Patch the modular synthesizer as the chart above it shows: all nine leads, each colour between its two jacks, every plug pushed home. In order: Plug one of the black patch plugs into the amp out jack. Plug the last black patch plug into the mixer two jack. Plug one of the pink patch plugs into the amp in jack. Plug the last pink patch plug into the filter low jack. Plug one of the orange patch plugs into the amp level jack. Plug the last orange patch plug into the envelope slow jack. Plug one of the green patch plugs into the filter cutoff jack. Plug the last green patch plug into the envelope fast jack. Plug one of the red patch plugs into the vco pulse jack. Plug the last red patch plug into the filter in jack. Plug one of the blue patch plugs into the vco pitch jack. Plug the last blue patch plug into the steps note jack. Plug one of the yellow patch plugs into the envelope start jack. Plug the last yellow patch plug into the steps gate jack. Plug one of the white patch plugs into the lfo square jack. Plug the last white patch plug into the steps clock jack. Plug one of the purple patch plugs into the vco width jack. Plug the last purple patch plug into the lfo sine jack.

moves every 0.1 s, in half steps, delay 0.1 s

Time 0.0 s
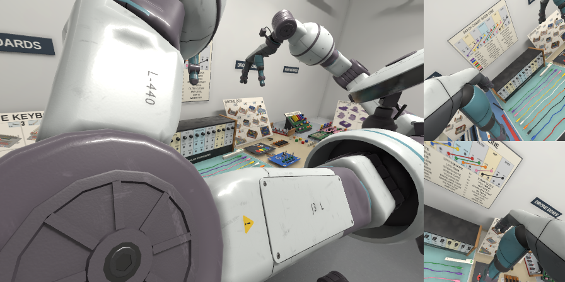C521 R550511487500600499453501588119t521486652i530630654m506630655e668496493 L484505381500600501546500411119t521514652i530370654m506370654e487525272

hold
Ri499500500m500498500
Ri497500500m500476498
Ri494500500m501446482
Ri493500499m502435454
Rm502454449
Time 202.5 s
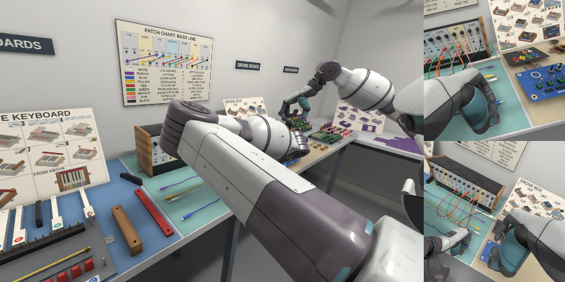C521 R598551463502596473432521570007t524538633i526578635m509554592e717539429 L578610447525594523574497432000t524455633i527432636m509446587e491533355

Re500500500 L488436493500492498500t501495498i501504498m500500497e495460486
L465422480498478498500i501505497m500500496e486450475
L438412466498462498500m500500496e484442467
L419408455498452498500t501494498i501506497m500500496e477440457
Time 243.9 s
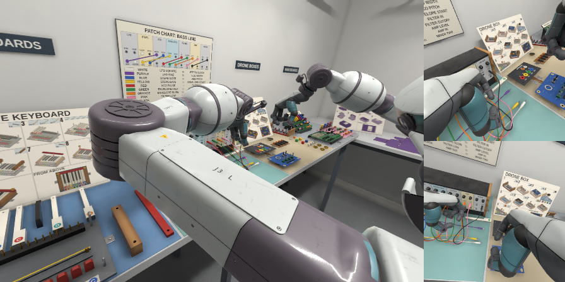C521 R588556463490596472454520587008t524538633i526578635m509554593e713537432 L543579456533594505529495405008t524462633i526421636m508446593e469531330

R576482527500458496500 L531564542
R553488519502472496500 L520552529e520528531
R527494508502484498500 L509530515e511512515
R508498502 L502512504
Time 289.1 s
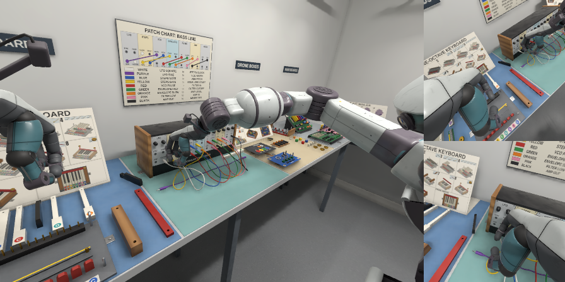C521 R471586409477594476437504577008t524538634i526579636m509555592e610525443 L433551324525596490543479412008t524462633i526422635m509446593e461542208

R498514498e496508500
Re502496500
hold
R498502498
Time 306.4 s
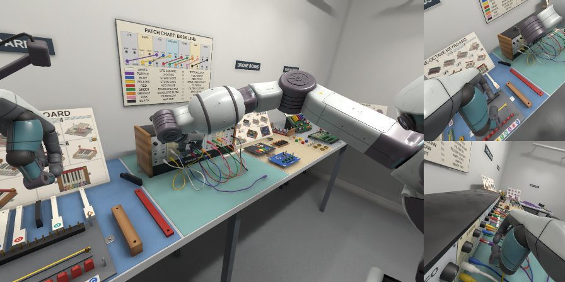C521 R484587439497592539574476563000t524545633i527568636m509556578e573515418 L434551324525596490543479412008t524462633i526422635m509446593e461542208

R489498513
R493498510
R494500508
R494500506
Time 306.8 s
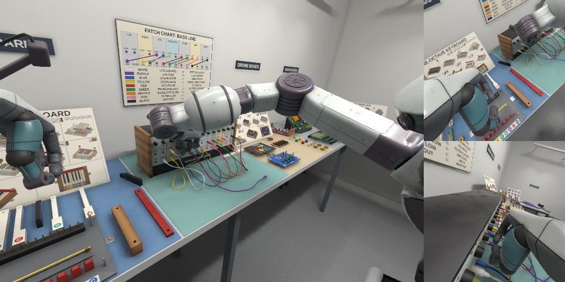C521 R482586442498593537574476563000t524545633i527568636m509556578e571516417 L433551324525596490543479412008t524462633i526422635m509446593e461542208

hold
hold
hold
hold
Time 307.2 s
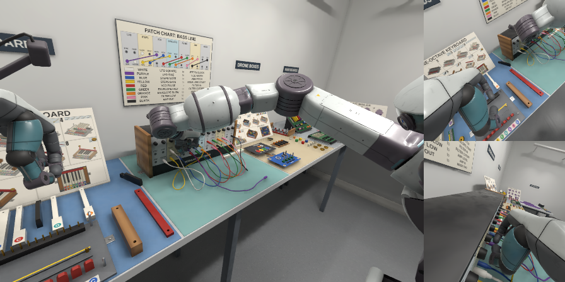C521 R481586442498593538574476563000t523545633i527568636m509556578e571516417 L434551324525596490543479412008t524462633i526422635m509446593e461542208

hold
hold
R500500500
hold
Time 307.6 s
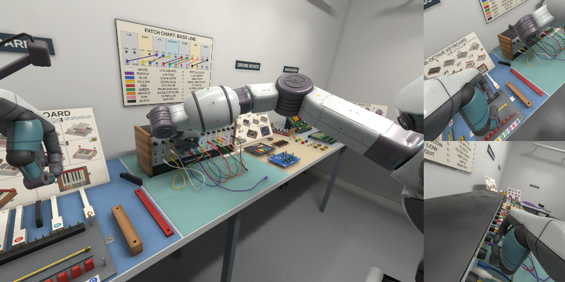C521 R481586442498593538574476563000t523545633i527568636m509556578e571516417 L434551324525596490543479412008t524462633i526422635m509446593e461542208

Rt500506498i501493496m500500501
R498500502t501510495i502490493m500500502
Rt502513493i503487491e500494496
R496498502500498500500t502515492i503485490
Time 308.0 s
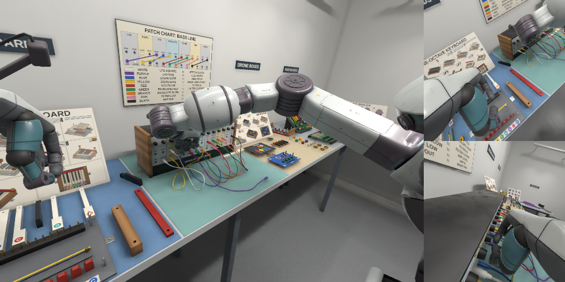C521 R481586442498593538574476563000t523545633i527568636m509556579e571516417 L433551324525596490543479412008t524462633i526422635m509446593e461542208

R496498504t503518491i504483488m500500499
R496498504t503520489i504480486
Rt504522487i504478484
R498498502t505525485i506476482
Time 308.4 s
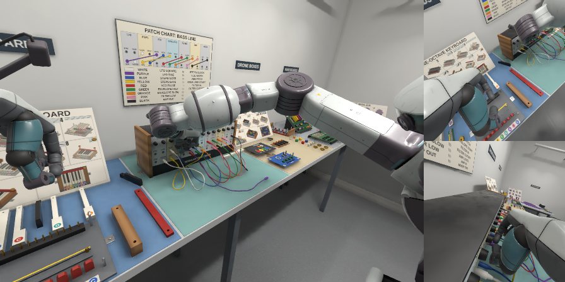C521 R480586443497593537574476563000t523546633i527568636m509556579e570515416 L434551324525596490543479412008t524462633i526422635m509446593e461542208

R498500504t505527483i506473479
R498500504
R498500504
R496500504
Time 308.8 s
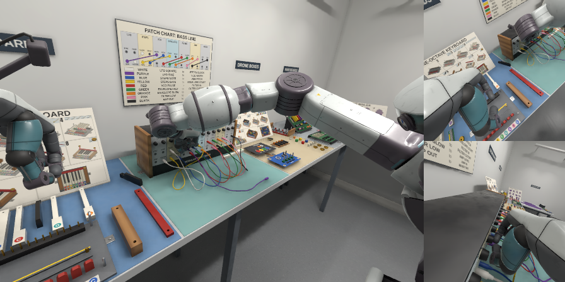C521 R480586443497593537574476563000t523546633i528568636m509556579e570516416 L434551323525596490543479412008t524462633i526422635m509446593e461542208

R496500506
R494500508
R493500510
R491500513
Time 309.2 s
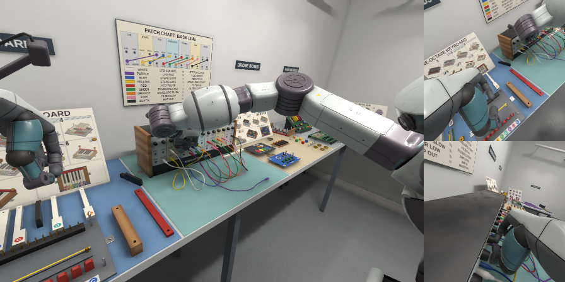C521 R480586443497593537574476563000t522546633i528568636m509556579e570516416 L434551323525596490543479412008t524462633i526422635m509446593e461542208

R489500515
R489500515
R489500517t507527482i506474479
R487500519
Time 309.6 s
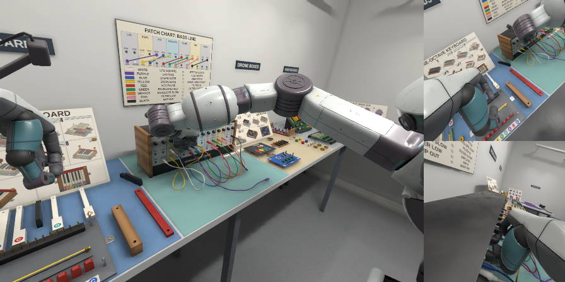C521 R479586444498593537574476563000t521546633i527568636m509556579e569517416 L434551323525596490543480412008t524462633i526422635m509446593e461542208

R487500521
R487500521
R498502504
hold
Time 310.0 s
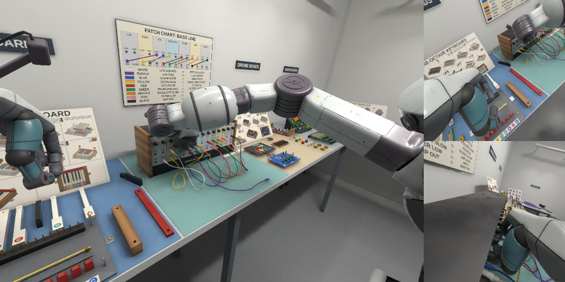C521 R478586445497593538574476563000t520547632i527569637m509556579e569517415 L434551323524596490543480412008t524462633i526422635m509446593e461542208

hold
hold
hold
hold
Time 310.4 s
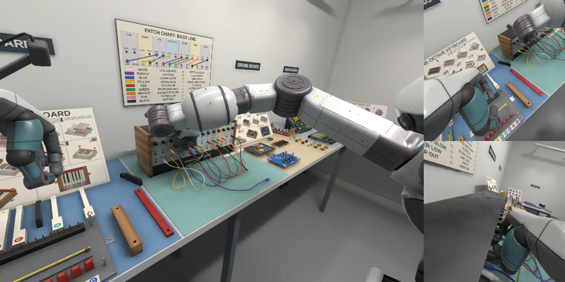C521 R478586444497592538574477563000t520547633i527569637m509556579e569517416 L434551323525596490543479412008t524462633i526422635m509446593e461542208

R496500508
R495500510
R495500512
R493500512
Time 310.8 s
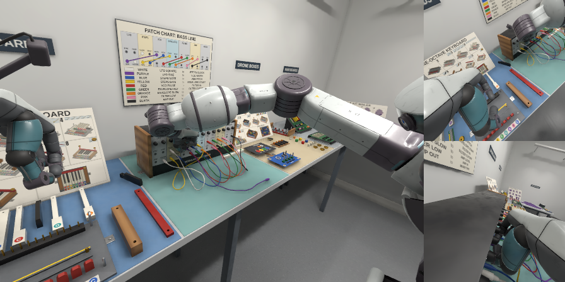C521 R478586445497593538574477563000t520547633i527569637m509556579e569517416 L434551323525596490543480412008t524462633i526422635m509446593e461542208

hold
hold
R495500510t504514493i503485491
R497500510t500501500i500499500
R498500508t500499500i500501500
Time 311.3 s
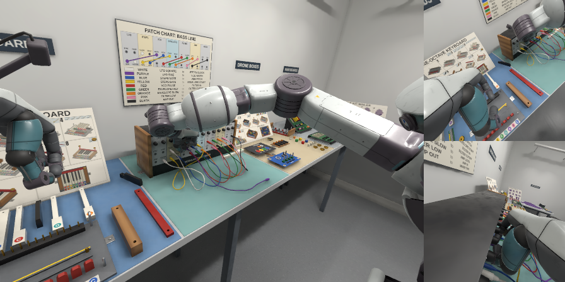C521 R478586444497592538574477563000t520547633i528568637m509556579e569517416 L434551323525596490543480412008t524462633i526422635m509446593e461542208

R498500506i499501500 L500502506
Rt501499500i500502500 L519506517500498500500
R500498502 L542512533502496500500
R502480496t500495500i499506500m500500501 L569520554504492500500
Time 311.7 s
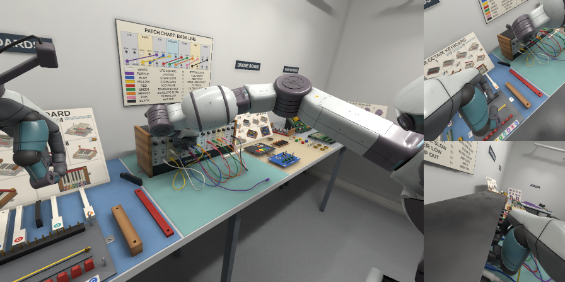C521 R478586445497592538574477563000t520545633i527570637m509556579e569517416 L436552325525596490544480413008t524462633i526422635m509446593e461542208

R505460484498498500500t502490500i499511499m500499506 L588524569506490498500
R524446458496498502500t503493500i499511498m500498509e526458504 L601528578506490498500e485492525
R548444437494498504500t503497500m500499509e545448515 L607528580506490498500e484488533
R578450427492494506500t502501501i500499500m500500507e572444532 L607526580508490498500e483486543
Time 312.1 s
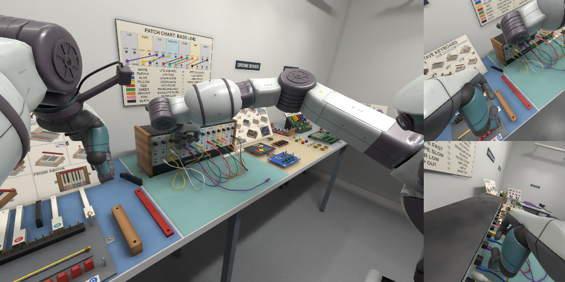C521 R481578439495593537574478564010t523537633i526581635m509554586e572513416 L454557340526596495550482415008t524462633i526422635m509446593e459541212

R598458434490486507500t501501500e597442544 L607528580508490498500e481488551
R614464467488474507500i500497500m499500503e632436554 L605528578508490500500e480486559
R622470501486462505500e664446564 L603528578506490500500e476484570
R624476529484454503500i500499500m500500501e683472569 L599526576506490498500e479484577
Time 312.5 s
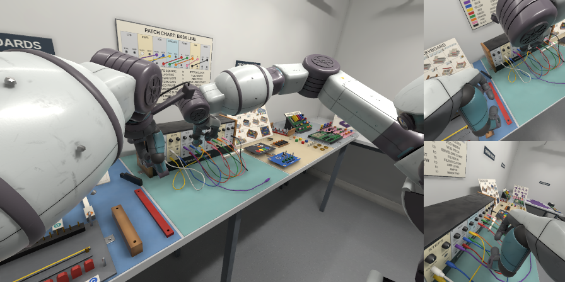C521 R501570428486594530565486574008t524538633i526579635m508554592e591500424 L476563356527596501556486418008t524462633i526422635m509446593e455538223

R619478541484452503500e690494565 L597524576506490498500e479482585
R613480545486452501500e692510554 L597526574506492500500e484482591
R609482543486452501500e693522540 L597526572506492500500e484480601
R607482544488452499500e692534528 L595526572506490498500e489482609
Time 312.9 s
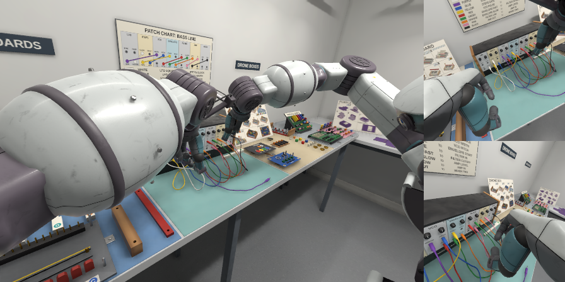C521 R525565436476596515536495593007t524538633i526578635m509554593e630497437 L496568372527596507561488422008t524462633i526422635m509446593e451534241

R609480545488452499500e691546514 L595526572506490498500e493482615
R609480545488452497500e687558503 L597526574506492500500e500482624
R609480545488452497500e678568491 L599526574506492500500e506484632
R609480545488450497500e663590486 L601526576506490500500e513486641
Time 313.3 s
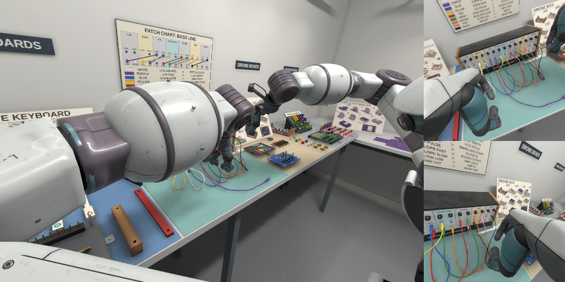C521 R547561444476597498502503600007t524538633i526578635m509554593e669506441 L516574388527595512566491425008t524462633i526422635m509446593e449530265

R613480547488448495500e645618485 L603528578508490500500e523486647
R615482549488448493500e623624480 L603532580508490500500e533492652
R617482551490448493500e607606473 L601534578506490502500e545498646
R615480549489448491500e588572467 L597540572506492500500e553508641
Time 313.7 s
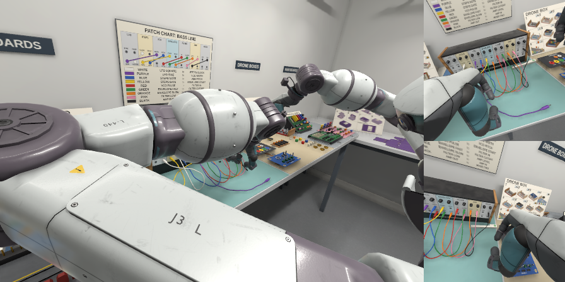C521 R570557453483597482466511593007t524538633i526578635m509554593e699527438 L537580404527595519571494430008t524462633i526422635m509446593e454528295

R611480545491448491500 L588548565506494500500e552514625
R598482538493452490500 L576560556504494500500e549524607
R578486531496462492500 L563568548e544532590
R551490523496474494500 L551570541
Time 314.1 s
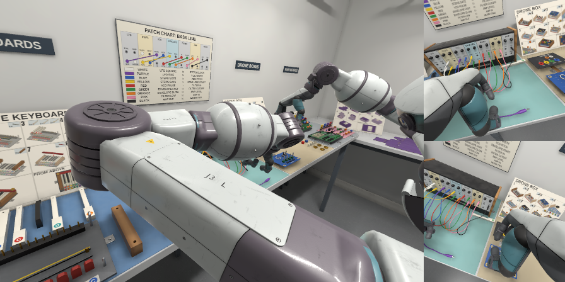C521 R593553462497596474437518576007t524538633i526578635m509554593e715538430 L555590417525594522575496434008t524462633i526422635m509446593e464530321

R525494511498488496500 L538562530
R506500502 L525550519
L513526509
hold
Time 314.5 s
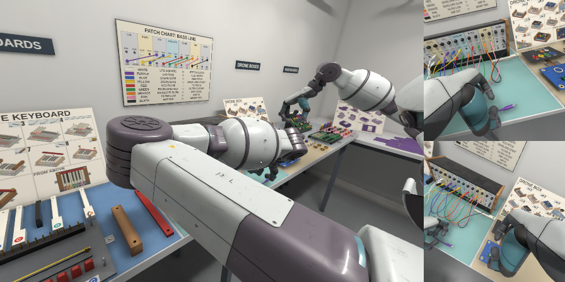C521 R598552464501596472431521570007t524538633i526578635m509554593e718539429 L562602423525594522575496434008t524462633i526422635m509446593e470538333

hold
hold
hold
L517508513
L532518524502502500500
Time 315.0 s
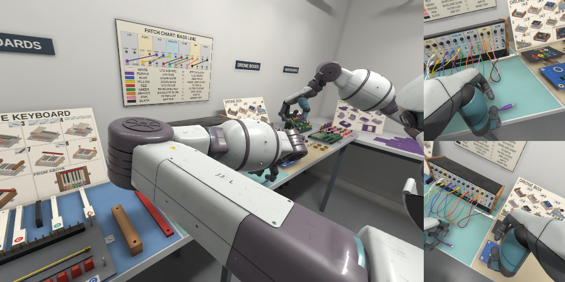C521 R598552464501596472432521570007t524538633i526578635m509554593e718539429 L562602424525594523575496434008t524462633i526422635m509446593e471539334

L534528524502504502500
L523532517e520514525
L511530509e509512513
L502526502e504514506
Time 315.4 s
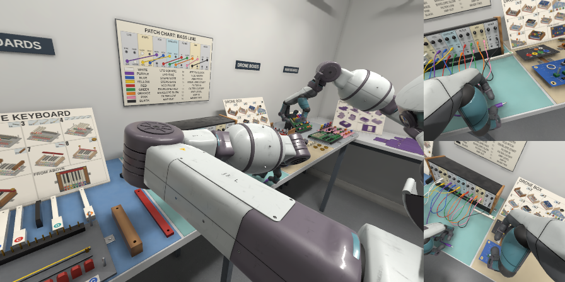C521 R598552464501596472432521570007t524538633i526578635m509554593e718539429 L568607428525594523574497432008t524462633i526422635m509446593e475542340

hold
L500504500
hold
Lt501500500
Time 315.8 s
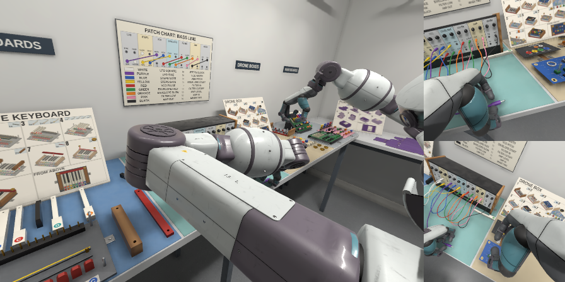C521 R598552464501596472432521570007t524538633i526578635m509554593e718539429 L568611428525594523574497432008t524462633i526422635m509446593e476544341

Lt500499500i500501500
Lt500496500i500505500
hold
Lt500496500i500504500
Li500504500
Lt500498500i500504500
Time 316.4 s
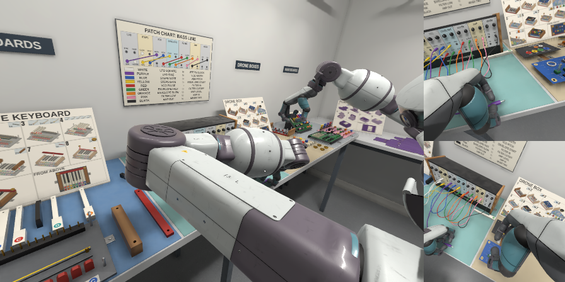C521 R598552464501596472432521570007t524538633i526578635m509554593e718539429 L568611428525594523574497432002t524458633i527426635m509446593e476544341

Lt500497500i500504500
Lt500497500i500504500
Lt500496500i501504500
Lt500500499i500501499
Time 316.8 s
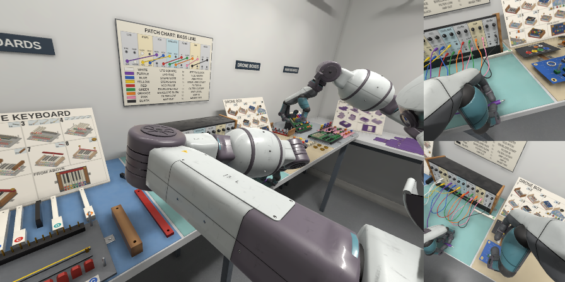C521 R598552464501596472432521570007t524538633i526578635m509554593e718539429 L568611428525594523574497432000t524456633i527430635m509446593e476544341

Lt500498499i500502498m500500497
Lm500500496
Lt500497499i500503499m500500496
Lm500500497
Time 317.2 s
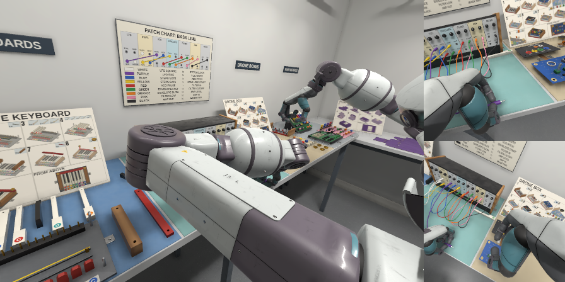C521 R598552464501596472432521570007t524538633i526578635m509554593e718539429 L568611428525594523574497432000t524456632i527431635m509446590e476544341

hold
L498500500
L498486500
L498468500
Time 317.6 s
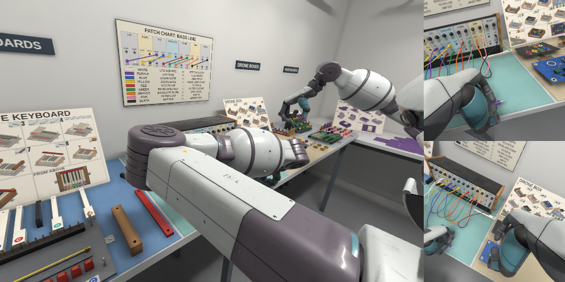C521 R598552464501596472432521570007t524538633i526578635m509554593e718539429 L568611428525594523574497432000t524456632i527432635m509446587e476544341

L494446496500498498500t501496499m500500499e495468490
L483432491498494498500i501504499m500500497e493458484
L454418477496480496500t501495499i501504498m500500496e478454465
L423414461494466494500t501495498i501505497m500500496e469450448
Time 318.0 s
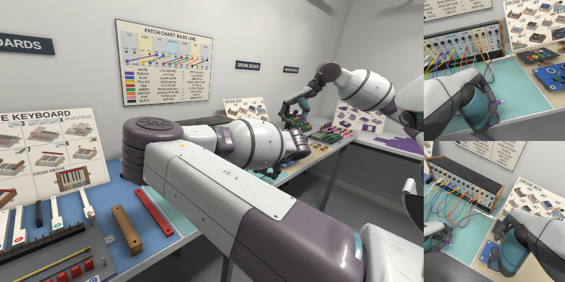C521 R598552464501596472432521570007t524538633i526578635m509554593e718539429 L567601427525594523575496434000t524455633i527432635m509446586e474539339

L403412450494458492500m500500496e460452432
Re498504502 L397410448494456492500t501494497i501506496e462452428
L397416446494454492500t501493497i501507496m500499497e463458426
L393416450496454492500e467460424
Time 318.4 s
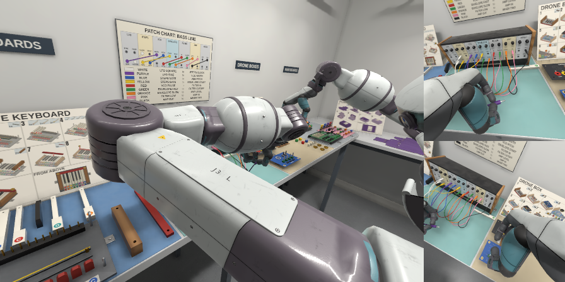C521 R598552463501596472432521570007t524538633i526578635m509554593e717539429 L549583418524593527589490456000t524455633i527432635m509445581e467530326

L383438451495450490500t501492497i502508496m500499500e465476420
L371462456495448490500t501491496e467490422
L364496466495448490500i502509495e468510428
L364530474497450490500t501491496i501510495e468528432
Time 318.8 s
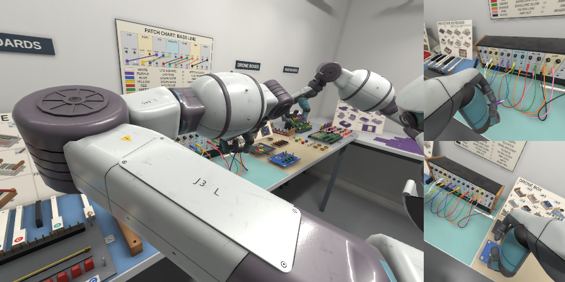C521 R598552464501596472432521570007t524538633i526578635m509554593e717540429 L525569408520592533598482489000t524454633i528432636m509444580e459524309

L367554482497450490500t501490495i501510494e470538440
L369566486500452492500e475546445
L371568488502454492500e479546451
L373568490502456492500t502490495i502511494m500500499e481542453
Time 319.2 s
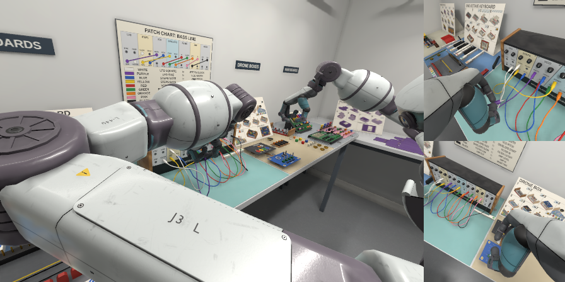C521 R598552464501596472432521570007t524538633i526578635m509554593e717539429 L501576405516591537595475519000t524454633i527432636m509444580e453532296

L378564497504456494500
L386558511504460496500
L408542530504468496500
L429530544502476498500e506514530
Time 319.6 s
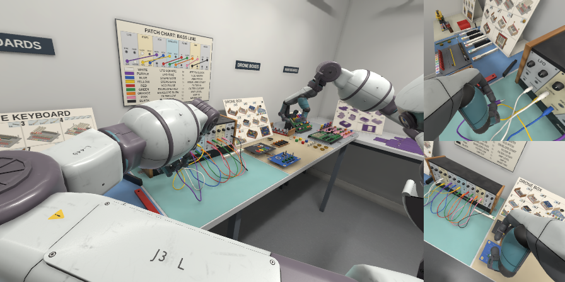C521 R598552464501596472432521570007t524538633i526578635m509554593e717540429 L472591404508590544581468549000t524454633i527432636m509444579e450540289

L449520549502482500500e511504541
L461512544502486500500
L480506527
L493502510
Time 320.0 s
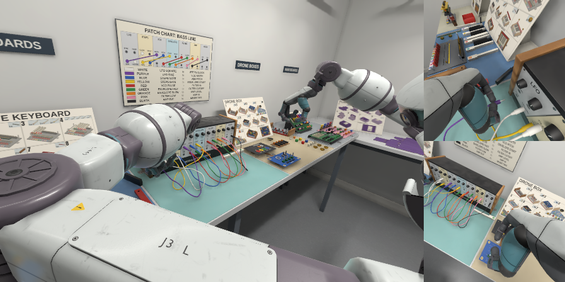C521 R598552464501596472432521570007t524538633i526578635m509554593e718539429 L460595413504589545572466560000t524454633i527432636m509444579e452543295

Lt501491496i502509495m500500499
Lt500495498i501506497
Lt500496498i501505497
hold
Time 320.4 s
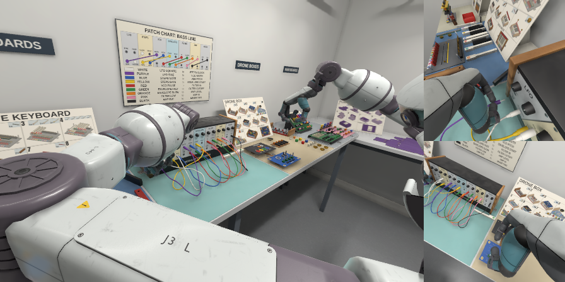C521 R598552464501596472432521570007t524538633i526578635m509554593e718539429 L459596414504589546572466560000t524454633i527432636m509444578e452543296

L500500502
Lt501495498
hold
hold
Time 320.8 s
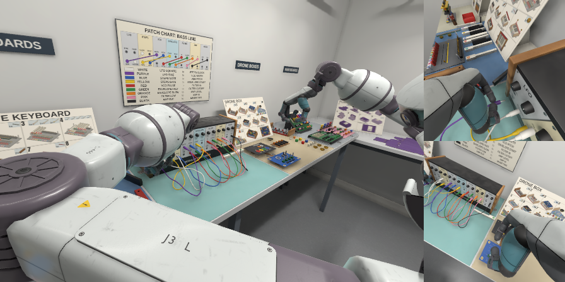C521 R598552464501596472432521570007t524538633i526578635m509554593e718539429 L459596415504589546572466560000t524455633i527432636m509444578e452543297

hold
hold
hold
L494500508500496500500
L487500515500494500500
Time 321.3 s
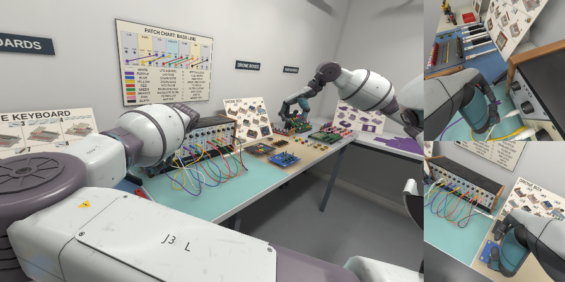C521 R598552464501596472432521570007t524538633i526578635m509554593e718539429 L459596415504589546572466561000t524455633i527432636m509444578e452543297

L485500517
L487500515500498500500
L491498511
L493498508
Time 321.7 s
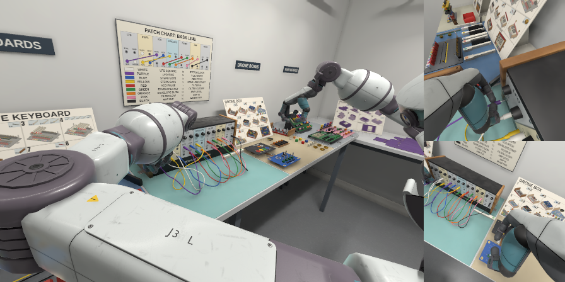C521 R598552464501596472432521570007t524538633i526578635m509554593e718539429 L456596418503589546570466562000t524455633i527432636m509444578e453543300

L494500506
L496502506
hold
hold
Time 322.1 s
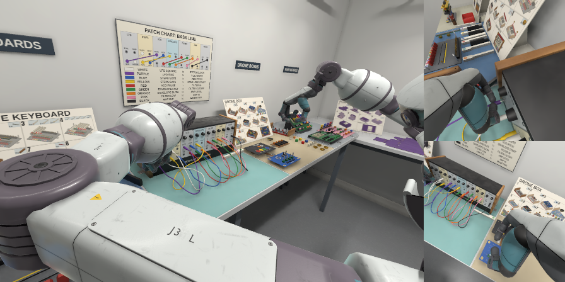C521 R598552464501596472432521570007t524538633i526578635m509554593e718539429 L455595419502589546570466562000t524455633i527432636m509444578e453543301

Lt501494497i501506496
Lt501495498i501505497
hold
Lt501494497i501507496m500500501
L498500502t502490495i502510494m500500502
L496498502t502487494i503513492m500500501
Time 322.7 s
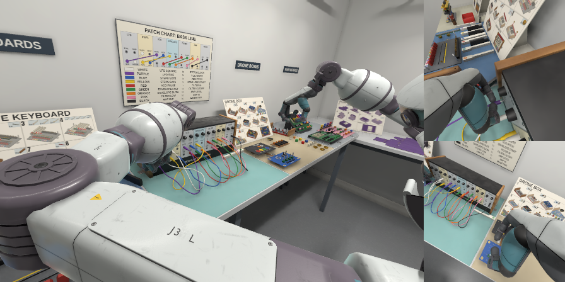C521 R598552464501596472432521570007t524538633i526578635m509554593e718539429 L455595419502589546570466562000t524455633i527432636m509444578e453544301

L496498502t503485493i503514491
L496498504t503483491i502517489
L496498504t504480489i501520486m500500499
Lt505478487i503522485
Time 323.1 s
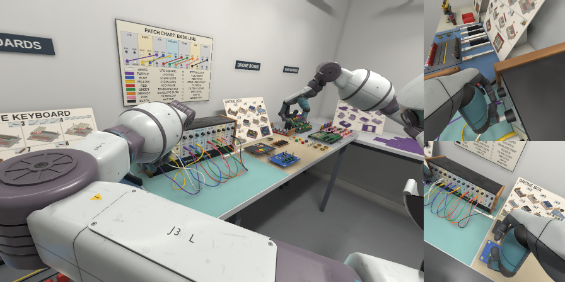C521 R598552464501596472432521570007t524538633i526578635m509554593e718539429 L455595420502589546570466562000t523454633i529432636m509444580e453543301

L494500502t506475485i504524482
Lt507473482i506526479
L494500504
hold
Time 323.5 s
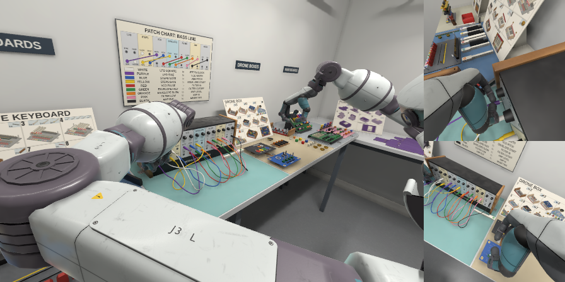C521 R598552464501596472432521570007t524538633i526578635m509554593e718539429 L454595420502589546570466562000t522454633i528432636m509444579e453543301

Lt507473483i506526480
L494500502
L492500504
L488500507500498500500
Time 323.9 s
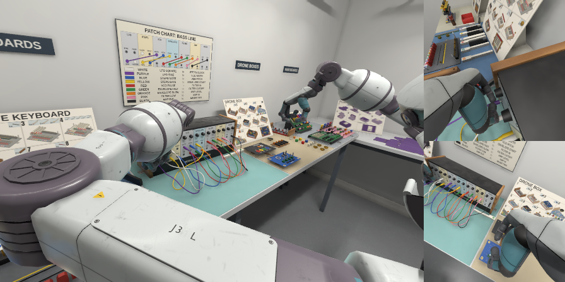C521 R598552464501596472432521570007t524538633i526578635m509554593e718539429 L454595421502589546570466562000t523454633i528432636m509444579e454543302

L487500511e502492508
L485500513
L483502513
L481500515
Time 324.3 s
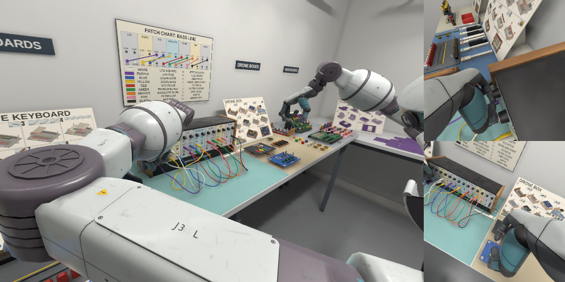C521 R599552463501596472432521570007t524538633i526578635m509554593e717540429 L454595421502589546570466563000t521453633i527432636m509444579e454543303

L481502515
L479502517
hold
L496506504500500500500
